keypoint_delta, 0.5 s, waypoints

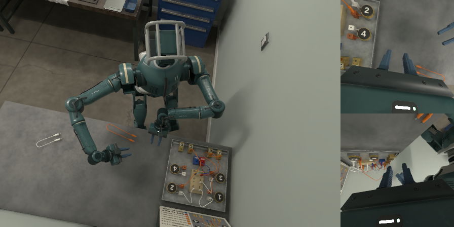R -99 1238 297, 75 58 32, -39 0 92, 27. L 59 1219 353, -13 84 -53, -97 0 25, 32. Base. Camera 2203, 11 91 41, 99 -12 0

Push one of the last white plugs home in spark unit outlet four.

R499500500 L499499500501501500501501500 B489475502
